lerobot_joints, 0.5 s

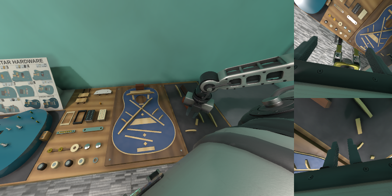R joints 28 104 -60 134 -104 60 99, 240 -385 66, 0 -2 -100, -87 -49 1, 22. L joints 148 15 -132 58 146 -105 30, 458 159 497, 0 0 -100, 0 -100 0, 110. Torso joints 420. Base. Head -31 46. Camera 109 -41 492, 59 -35 -72, -51 -86 0
{"right_j1.pos": 28.1, "right_j2.pos": 103.9, "right_j3.pos": -59.7, "right_j4.pos": 134.0, "right_j5.pos": -104.3, "right_j6.pos": 60.1, "right_j7.pos": 98.5, "right_grip.pos": 20, "left_j1.pos": 148.1, "left_j2.pos": 14.9, "left_j3.pos": -132.1, "left_j4.pos": 58.4, "left_j5.pos": 146.1, "left_j6.pos": -105.4, "left_j7.pos": 29.6, "left_grip.pos": 100, "t1.pos": 420.3, "forward.pos": 0.0, "left.pos": 0.0, "turn_left.pos": 0.0, "pan.pos": -30.9, "tilt.pos": 46.4}

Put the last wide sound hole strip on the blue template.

{"right_j1.pos": 23.9, "right_j2.pos": 108.4, "right_j3.pos": -69.8, "right_j4.pos": 129.4, "right_j5.pos": -107.0, "right_j6.pos": 45.4, "right_j7.pos": 89.3, "right_grip.pos": 20, "left_j1.pos": 148.2, "left_j2.pos": 14.9, "left_j3.pos": -132.1, "left_j4.pos": 58.5, "left_j5.pos": 146.1, "left_j6.pos": -105.4, "left_j7.pos": 29.6, "left_grip.pos": 100, "t1.pos": 420.3, "forward.pos": 0.0, "left.pos": 0.0, "turn_left.pos": 0.0, "pan.pos": -30.8, "tilt.pos": 46.3}
